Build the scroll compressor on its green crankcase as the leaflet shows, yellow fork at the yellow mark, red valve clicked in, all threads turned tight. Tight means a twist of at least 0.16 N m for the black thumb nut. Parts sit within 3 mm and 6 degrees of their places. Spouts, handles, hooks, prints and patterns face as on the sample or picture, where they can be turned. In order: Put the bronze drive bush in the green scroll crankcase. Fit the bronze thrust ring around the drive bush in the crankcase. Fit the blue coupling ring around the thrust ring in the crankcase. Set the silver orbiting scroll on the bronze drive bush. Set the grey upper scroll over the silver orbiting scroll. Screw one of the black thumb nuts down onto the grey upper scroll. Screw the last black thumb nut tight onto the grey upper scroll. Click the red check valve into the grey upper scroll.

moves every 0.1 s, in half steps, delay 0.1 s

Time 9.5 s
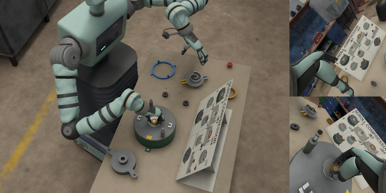C552 R499821464500600500600500500019t512521604i517553605m503554605e411807447 L540762503500600500419500559081t513510603i518411604m503410605e551744581

R499498501t502518495i500488496m500496499
Rt503519494i499487495m500496498
hold
hold
hold
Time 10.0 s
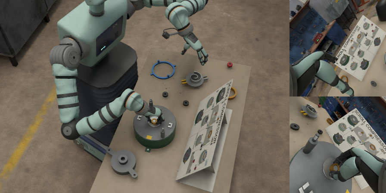C552 R499821464500600500600500500018t512522604i518553605m503553604e411807447 L540762503500600500419500559081t513510603i518411604m503410605e551745581

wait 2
Lt500502499i500498499
Lt500507497i500491496m500495498
Lt498514492i500485491m500487492
Lt499517489i500483489m500485490
Lt500514489i500486488m500485488
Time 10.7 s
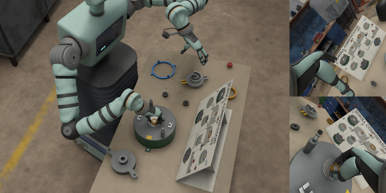C552 R499821464500600500600500500018t513522604i518553605m503553604e411807447 L540762503500600500419500559081t512516601i518405602m503406603e551744581

Lt501509492i500490491m500489492
Lm500493495
Lt500502498
Rt502517495m501496499 Lt501500500i500503502m500501501
R500496503t501508498i500494498m500498499 L516496507500502500500t500494505i500509507m500508506
